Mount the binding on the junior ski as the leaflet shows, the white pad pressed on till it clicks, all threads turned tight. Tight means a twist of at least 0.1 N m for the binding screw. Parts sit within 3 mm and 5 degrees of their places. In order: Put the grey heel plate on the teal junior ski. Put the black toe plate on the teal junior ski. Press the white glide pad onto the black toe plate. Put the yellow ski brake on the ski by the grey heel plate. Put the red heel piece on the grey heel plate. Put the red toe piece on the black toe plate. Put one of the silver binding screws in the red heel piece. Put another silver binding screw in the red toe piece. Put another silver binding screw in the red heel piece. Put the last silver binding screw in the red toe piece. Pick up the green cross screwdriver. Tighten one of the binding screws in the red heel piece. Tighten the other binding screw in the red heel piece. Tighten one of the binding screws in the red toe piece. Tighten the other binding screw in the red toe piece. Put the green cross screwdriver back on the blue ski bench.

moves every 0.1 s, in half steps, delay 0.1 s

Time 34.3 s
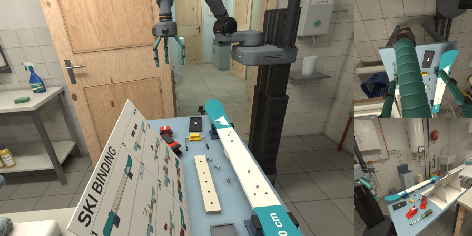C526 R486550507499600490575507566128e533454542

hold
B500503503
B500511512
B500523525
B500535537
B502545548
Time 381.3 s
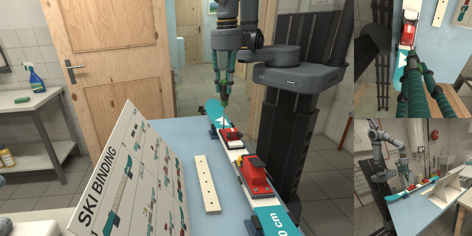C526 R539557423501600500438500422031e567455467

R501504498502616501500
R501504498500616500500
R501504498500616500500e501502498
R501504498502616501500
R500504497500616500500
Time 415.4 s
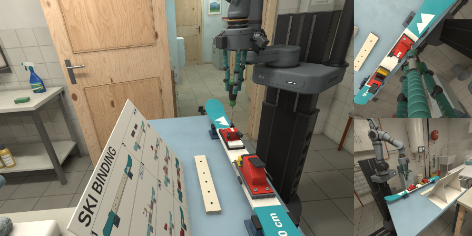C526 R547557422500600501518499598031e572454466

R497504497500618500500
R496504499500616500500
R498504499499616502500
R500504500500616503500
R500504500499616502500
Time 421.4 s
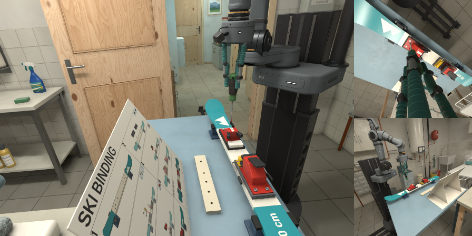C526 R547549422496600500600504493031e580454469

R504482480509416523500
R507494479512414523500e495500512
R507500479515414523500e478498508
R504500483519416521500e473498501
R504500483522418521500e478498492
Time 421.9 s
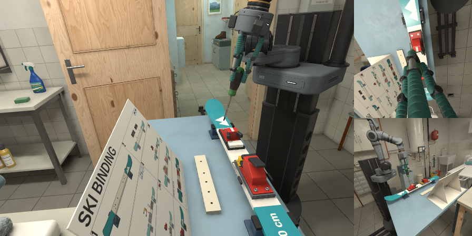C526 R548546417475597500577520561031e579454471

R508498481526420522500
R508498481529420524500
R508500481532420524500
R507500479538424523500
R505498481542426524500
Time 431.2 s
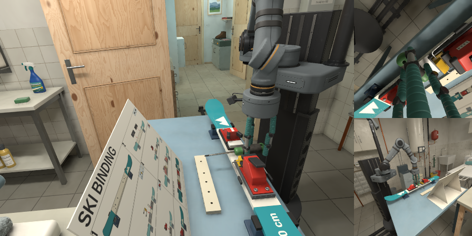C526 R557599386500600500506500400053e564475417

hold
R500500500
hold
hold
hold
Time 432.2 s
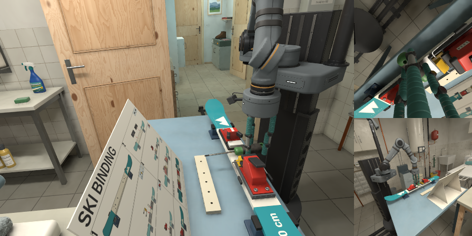C526 R558597386500600500507500400046e565474418

R482416506500510503500
R457416514500520503500
R435426522502530504500
R417442528501538506500
R408456530499544507500
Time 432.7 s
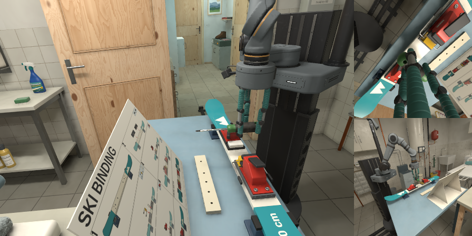C526 R549577389498600500493499400046e564464432

R404474532499546507500
R402488533499546507500
R398498535498548509500
R398500535495548509500
R398500535495548509500
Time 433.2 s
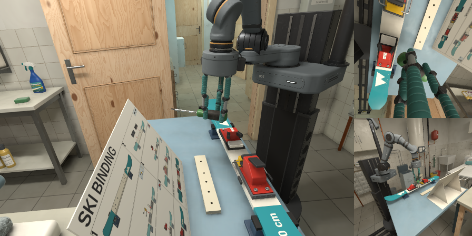C526 R521570399492600500448496415046e553464440

R399498534495548509500
R399500534495546509500
R398500535495546509500
R398500535494546511500
R399504534492546509500
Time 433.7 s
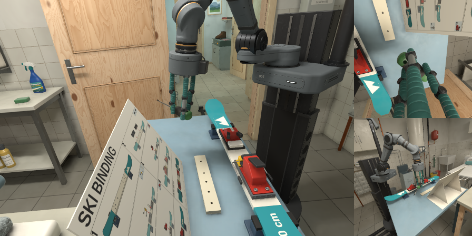C526 R496570408487599501419490442046e543468442

R402516533492546509500
R406532532492544509500
R417552528492538509500
R428570524494532508500
R441582518495528506500
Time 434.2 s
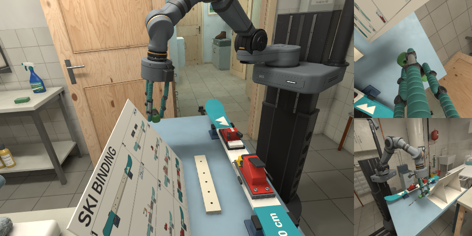C526 R469579418480598501403481483046e526481444

R450590516495522506500
R460588511495518506500
R470582509496514505500
R483564504497508503500
R494546501
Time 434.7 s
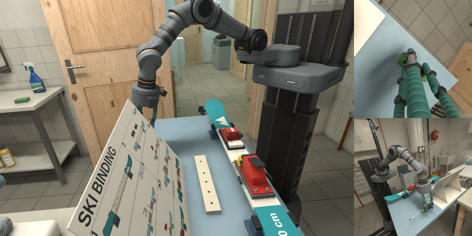C526 R458600422478597501403478502046e517494443

R500522497
R503506497
hold
R501500498
R500502500
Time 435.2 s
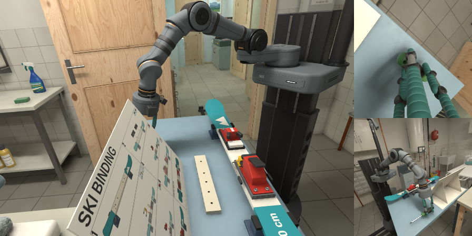C526 R457606422477597501403477503046e515498443

R500510500
R500518500499500502500
R500520500
R500518500500500500510
R500510500
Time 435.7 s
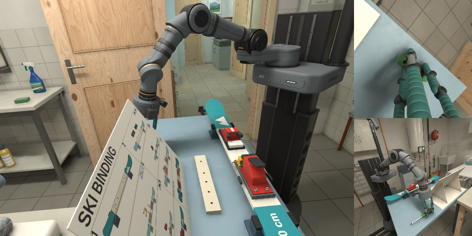C526 R457609422476597500403476503046e515500442

hold
hold
hold
hold
R504480501
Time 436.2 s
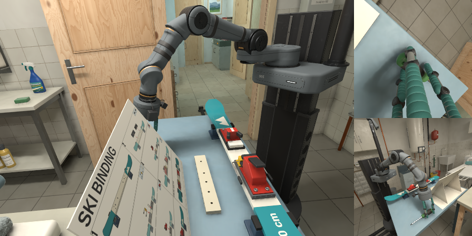C526 R456611422476597500403476503055e514501442

R512458502499500502504
R519436503496500505500
R527424505494500508512
R535418511490498512500
R538418516485498518512
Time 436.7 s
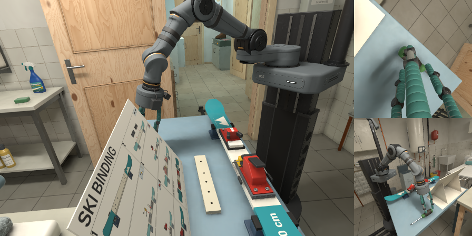C526 R460598422473596498404473504064e520489445

R542420519482498522500e567418551
R540426518483498520509e567430545
R532442511487498515500
R523462506492498509500
R516484500496500505500
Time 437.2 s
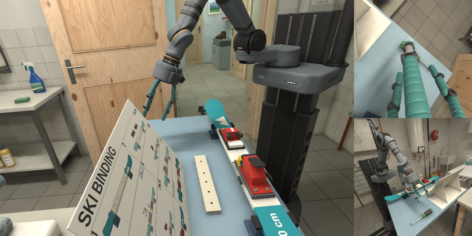C526 R470577426455588483410456507080e537468456

hold
hold
hold
hold
hold
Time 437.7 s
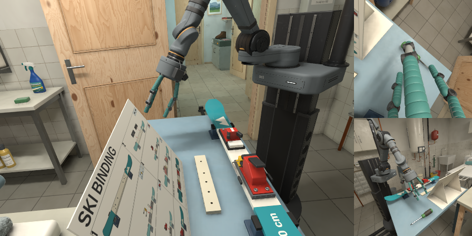C526 R472575427454587482411454508080e540465455

hold
hold
hold
hold
hold
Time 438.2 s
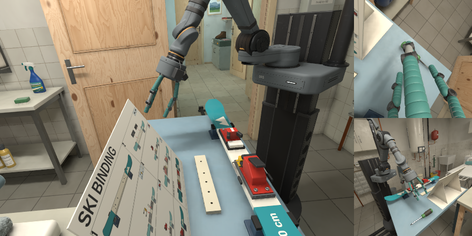C526 R472575426454587482411454507080e540465455

hold
hold
hold
hold
hold
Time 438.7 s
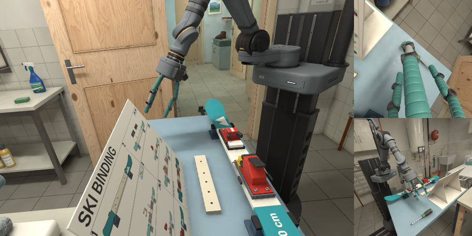C526 R472575426454587482411454507080e540465455

done
